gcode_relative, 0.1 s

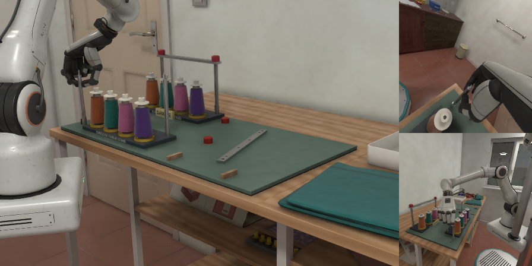R 175 563 137, -10 -10 -99, -85 53 3, 0, tips 24 51 154, 26 79 156, 9 62 102, -14 57 90, -30 56 81. Base. Camera 281 -1173 466, 15 95 -28, 99 -17 -3

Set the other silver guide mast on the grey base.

G91 G1 X0.9 Y-0.2 Z7.3
M100 (thumb) -0.7 1.2 -0.3
M100 (index) 0.0 -1.2 -0.4
M100 (middle) 0.1 0.1 -2.1
M100 (ring) 0.0 0.0 -1.7
